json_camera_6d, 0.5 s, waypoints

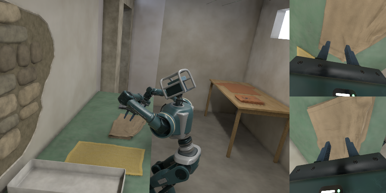R -50 120 1990, -49 83 28, 87 46 16, 44. L -142 184 1778, -48 83 27, 87 42 24, 44. Base. Camera 866, 10 -95 -31
{"right": {"position": [-0.050, 0.120, 1.990], "rotation": [-0.005, -0.319, 0.948, 0.871, 0.464, 0.161], "gripper": 0.044}, "left": {"position": [-0.142, 0.184, 1.778], "rotation": [-0.083, -0.351, 0.933, 0.874, 0.424, 0.238], "gripper": 0.044}, "base": [0.000, 0.000, 0.000]}

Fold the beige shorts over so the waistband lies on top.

{"right": {"position": [-0.054, 0.126, 1.958], "rotation": [-0.154, -0.369, 0.916, 0.893, 0.345, 0.289], "gripper": 0.044}, "left": {"position": [-0.164, 0.184, 1.755], "rotation": [-0.265, -0.385, 0.884, 0.878, 0.283, 0.386], "gripper": 0.044}, "base": [0.000, 0.000, 0.000]}
